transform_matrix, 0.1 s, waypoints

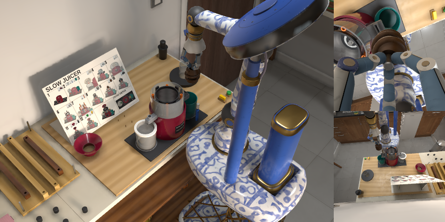R 352 -67 339, 1 -1 -100, -80 -59 0, 11, tips 0 -15 146, 11 6 146, -12 6 146. Base. Camera -516 971 1433, 49 -50 -72, -71 -71 0
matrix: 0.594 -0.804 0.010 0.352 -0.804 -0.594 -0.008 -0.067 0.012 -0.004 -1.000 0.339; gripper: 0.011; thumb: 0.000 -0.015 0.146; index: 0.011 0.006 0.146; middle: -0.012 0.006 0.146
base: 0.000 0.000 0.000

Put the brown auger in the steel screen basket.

matrix: 0.595 -0.804 0.007 0.361 -0.804 -0.595 0.013 -0.015 -0.006 -0.013 -1.000 0.365; gripper: 0.000; thumb: 0.000 -0.004 0.141; index: -0.002 -0.002 0.138; middle: 0.001 -0.002 0.138
